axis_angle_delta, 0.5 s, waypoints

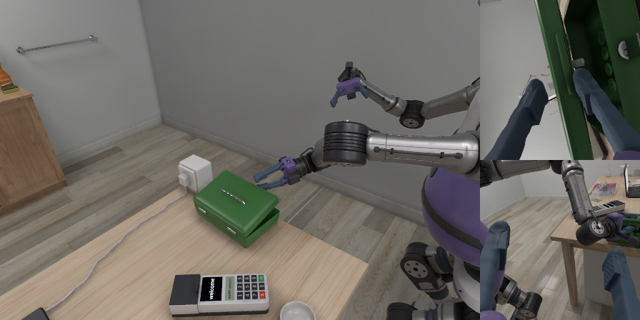R 485 -83 289, -31 95 -9, 89 25 -38, 100. L 620 320 114, 64 74 -21, -5 -24 -97, 30. Camera 200 1002 685, 50 -69 -52, -82 -56 -5

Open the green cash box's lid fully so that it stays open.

right position: 0.0 0.0 0.0
left position: 0.5 3.2 4.9; rotation: -0.99 0.14 -0.08 10.9; gripper: 3.0
